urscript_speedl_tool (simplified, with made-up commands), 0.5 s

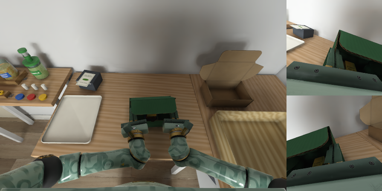R 144 529 338, 1 5 100, 100 8 -2, 2. L -51 531 327, -15 6 99, 98 -9 16, 2. Base. Head 0 52. Camera 654, 0 78 62, 100 0 0

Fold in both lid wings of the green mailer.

right: speedl(in_tool([-0.002, 0.001, -0.004, 0.00, 0.00, 0.00]), a=5)
right: rq_move(203)
left: speedl(in_tool([0.000, 0.000, 0.000, 0.00, 0.00, 0.00]), a=5)
left: rq_move(246)
set_base([0.000, 0.000, 0.000])
set_head([0.00, 0.00])
